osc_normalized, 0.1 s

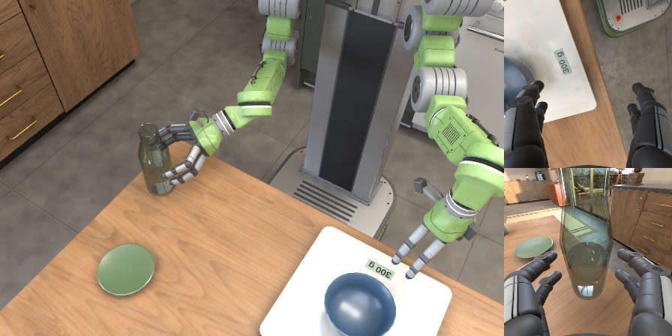R 525 -240 89, 80 -50 -34, -53 -85 0, 89, tips 18 -54 147, 18 52 147, -18 52 147, -18 -52 147. L 427 365 118, 3 -7 -100, -93 36 -5, 126, tips 18 74 147, 18 -74 147, -18 -74 147, -18 74 147. Camera 1019 326 960, -53 -34 -78, -54 84 0

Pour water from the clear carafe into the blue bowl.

[0.025, -0.016, -0.013, 0.000, 0.000, 0.000, -0.32, 0.000, 0.000, 0.000, 0.000, 0.000, 0.000, 0.000, 0.000, 0.000, 0.000, 0.000, 0.000, 0.000, 0.000, 0.000, 0.000, 0.000, 0.000, -1.00, 0.000, 0.000, 0.000, 0.000, 0.000, 0.000, 0.000, 0.000, 0.000, 0.000, 0.000, 0.000]
